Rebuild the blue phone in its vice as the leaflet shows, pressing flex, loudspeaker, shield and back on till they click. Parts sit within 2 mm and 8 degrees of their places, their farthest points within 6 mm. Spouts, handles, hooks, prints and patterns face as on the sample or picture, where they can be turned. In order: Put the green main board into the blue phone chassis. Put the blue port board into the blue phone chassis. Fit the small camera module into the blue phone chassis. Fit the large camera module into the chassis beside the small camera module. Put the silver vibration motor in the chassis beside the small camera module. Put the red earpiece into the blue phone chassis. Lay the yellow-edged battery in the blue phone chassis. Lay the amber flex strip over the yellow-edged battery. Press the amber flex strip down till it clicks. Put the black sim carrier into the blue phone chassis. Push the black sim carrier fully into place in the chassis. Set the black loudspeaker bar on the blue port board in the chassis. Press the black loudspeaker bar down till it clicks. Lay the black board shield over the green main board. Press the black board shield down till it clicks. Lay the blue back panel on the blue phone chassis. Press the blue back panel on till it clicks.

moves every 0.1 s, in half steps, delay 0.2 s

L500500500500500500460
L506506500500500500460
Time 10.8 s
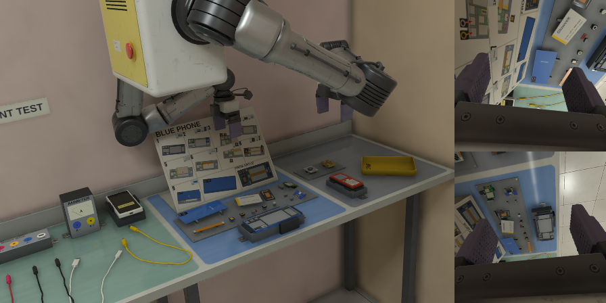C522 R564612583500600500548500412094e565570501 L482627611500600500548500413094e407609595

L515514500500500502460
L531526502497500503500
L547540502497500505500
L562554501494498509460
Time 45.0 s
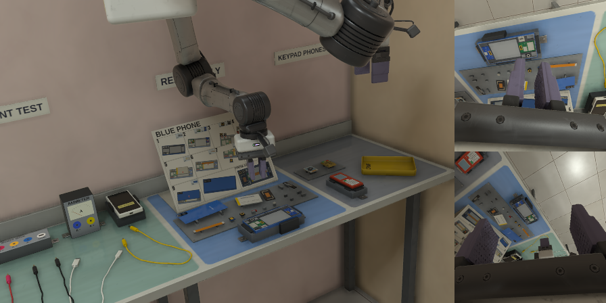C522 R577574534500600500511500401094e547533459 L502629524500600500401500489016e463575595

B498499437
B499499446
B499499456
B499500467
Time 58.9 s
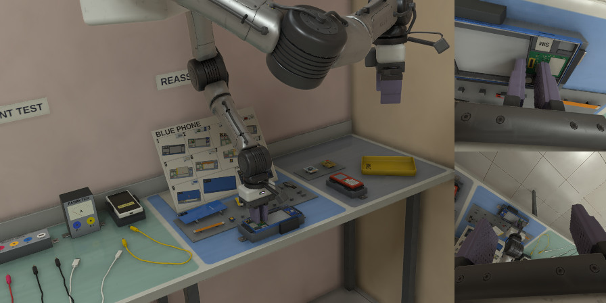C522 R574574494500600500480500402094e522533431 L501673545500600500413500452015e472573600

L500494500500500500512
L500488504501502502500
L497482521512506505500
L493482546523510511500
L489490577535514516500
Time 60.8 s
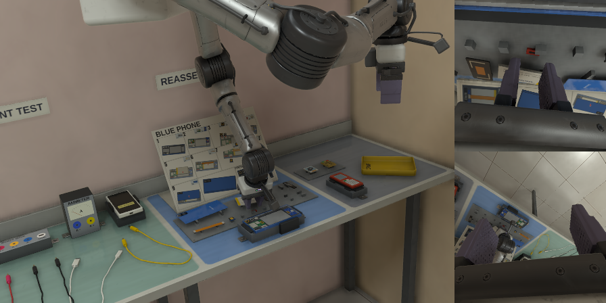C522 R574574494500600500480500402094e522533431 L497675576486590541405500468027e477572604

L499518503
L501512502
L500508504
L499506503
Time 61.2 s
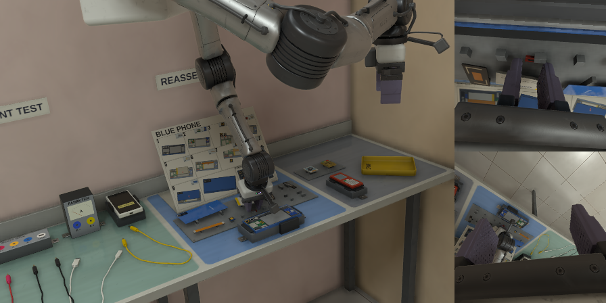C522 R574574494500600500480500402094e522533431 L497678576486590541406500467023e477573601

hold
L499504503503500501497
hold
L499504503500500500500
hold
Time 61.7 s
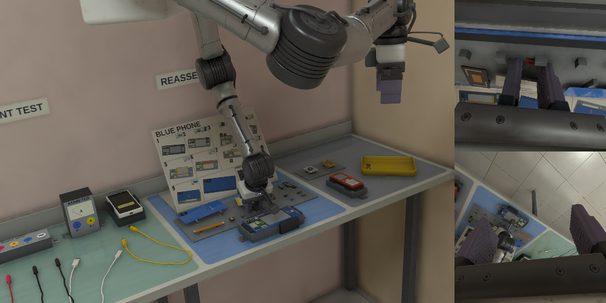C522 R574574494500600500480500402094e522533431 L497679576485590542406500467023e478573600

L499504503500500500497
hold
L498504501500500500497
hold
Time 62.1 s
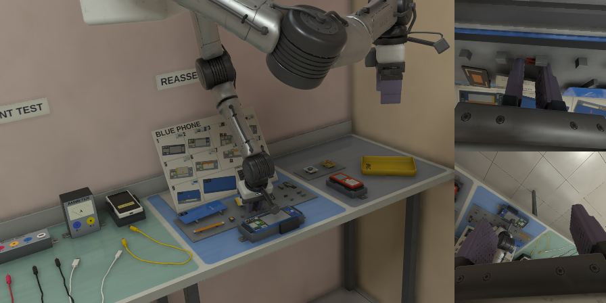C522 R574574494500600500480500402094e522533431 L497679576486590541406500467018e478573601

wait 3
L498504501501500502497
L498504501501500502496
L498504501502500499508
hold
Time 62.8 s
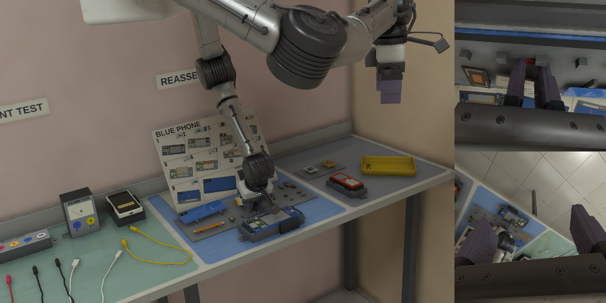C522 R574574494500600500480500402094e522533431 L497679576485590541406500467016e478573601

hold
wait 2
L498498501
L498490501
L500478496
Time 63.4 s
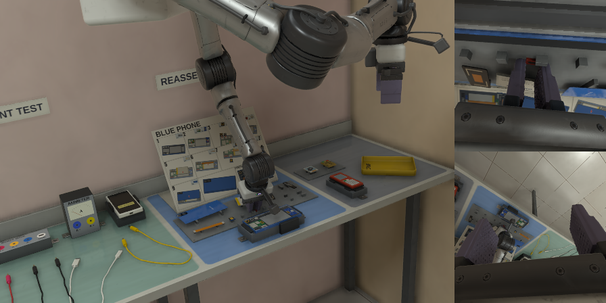C522 R574574494500600500480500402094e522533431 L497679576486590541406500467016e478573601

L501470484500498500500
L500464453500494500500
L499464425500490500500
L500468404500488500500e507512454
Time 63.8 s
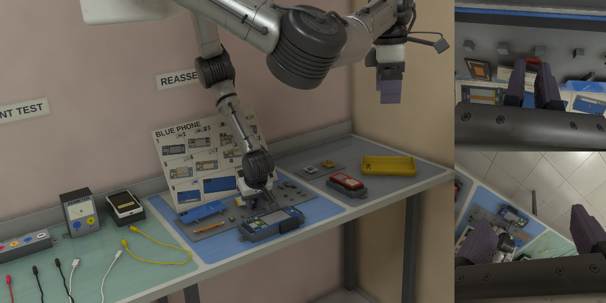C522 R574574494500600500480500402094e522533431 L497674574485590542406500466016e477572603

L502476399500488500500
L504484398500490500500
L502492399499490503500
L502502412498490501500
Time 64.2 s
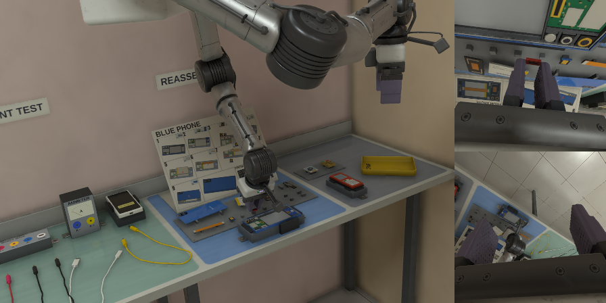C522 R574574494500600500480500402094e522533431 L497668557483590540409501459016e477574595

L502508432500492500500
L499512461500494500500
L499514480
L500512496
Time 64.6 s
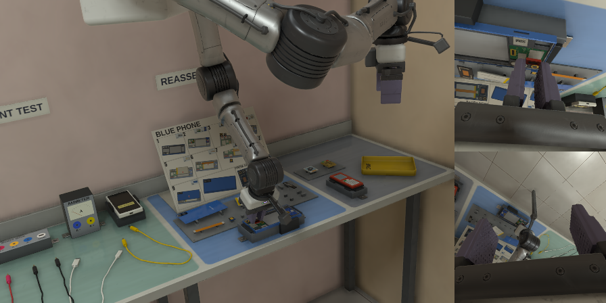C522 R574574494500600500480500402094e522533431 L497668538479590539412500453016e479576577

L502508499
hold
hold
hold
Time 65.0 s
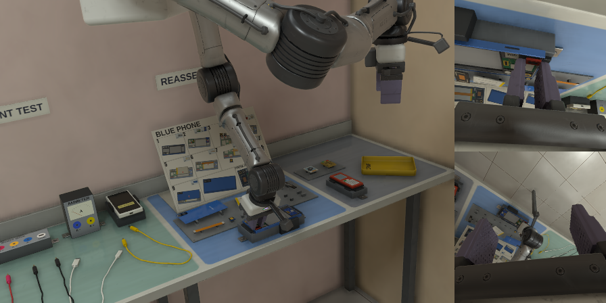C522 R574574494500600500480500402094e522533431 L498670536479590538412500452016e480576575

hold
hold
L498500501
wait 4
L500502500500500500510
L500502500500500500505
hold
hold
L497500499
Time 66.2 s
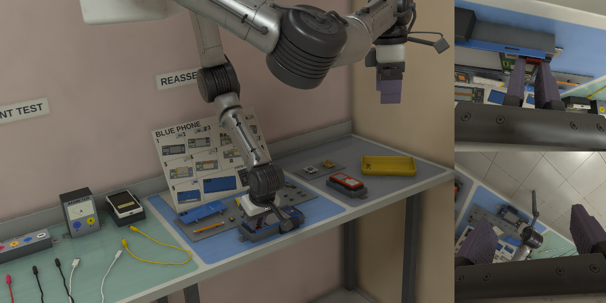C522 R574574494500600500480500402094e522533431 L497670536479590538412500452019e480576575

hold
hold
hold
hold
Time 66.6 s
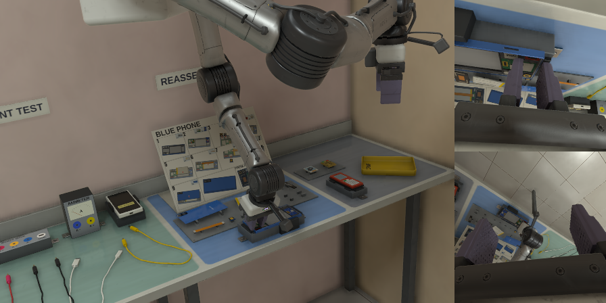C522 R574574494500600500480500402094e522533431 L497670536479590538412500452021e480576575

hold
L500494500502500499540
L501490502500498500540
L499486507496488497540
L498484519493476495540
L495488540488458490540
L493494559485442487532
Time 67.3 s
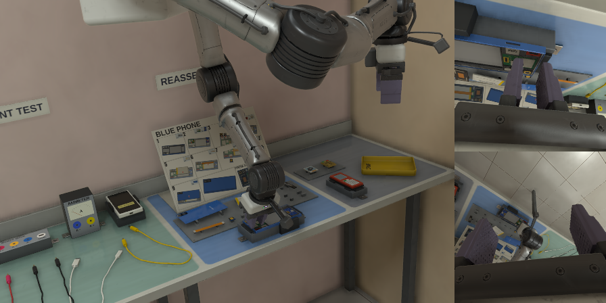C522 R574574494500600500480500402094e522533431 L497668537478590537414500449021e479576578

L493502577485434483500
L495510585486434480500
L496514591487432478500
L496516596491432478500
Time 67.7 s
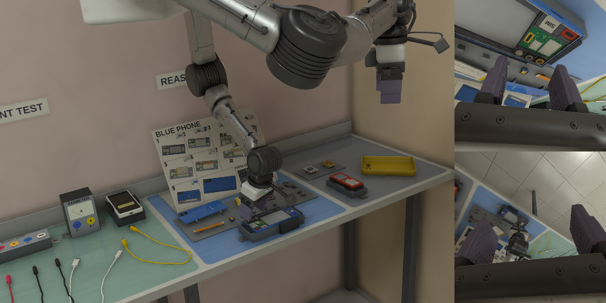C522 R574574494500600500480500402094e522533431 L496667548476595519439501421059e469575593

L496518600493436477500
L496520597496440478500
L497516593499448480500
L497514580501456484500
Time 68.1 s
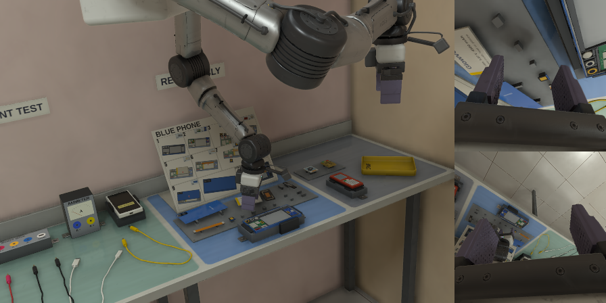C522 R574574494500600500480500402094e522533431 L495671571489599501489500401063e454568610

L497510557501472488500
L498504537501484493500
L501502520501492497500
L499502512502496499500
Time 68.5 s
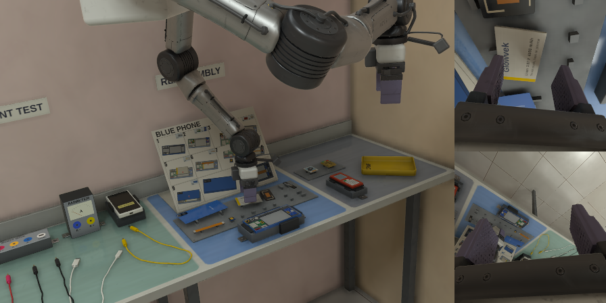C522 R574574494500600500480500402094e522533431 L495673585498600500516500401063e449566612

hold
hold
L500500500500500500500
hold
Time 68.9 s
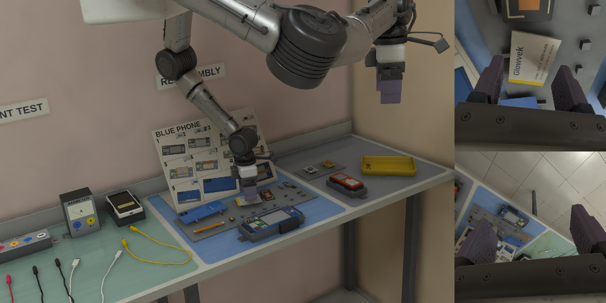C522 R574574494500600500480500402094e522533431 L495673588500600500520500402063e448565613

hold
L500510500
L502520499
L502520499
L502516499
L500510500
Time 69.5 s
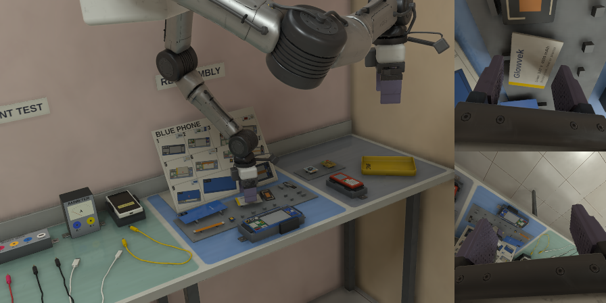C522 R574574494500600500480500402094e522533431 L495675588500600500520500402063e449566612

L501508497
hold
hold
hold
